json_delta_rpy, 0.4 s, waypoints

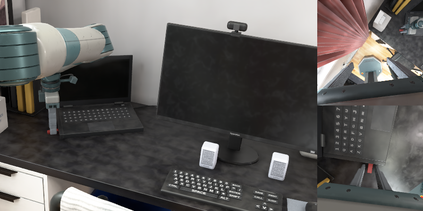R 675 -451 22, 1 0 -100, -99 16 -1, 39. L 518 -72 460, 0 0 -100, 0 -100 0, 128. Camera -749 -136 851, 79 -43 -44, -44 -89 7

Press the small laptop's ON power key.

{"right": {"position": {"x": 6.8, "y": -36.9, "z": 57.3}, "rotation": {"roll": -5.8, "pitch": -3.5, "yaw": 6.6}}, "left": {"position": {"x": -0.1, "y": -0.2, "z": 0.0}, "rotation": {"roll": 0.0, "pitch": -0.1, "yaw": 0.0}}}
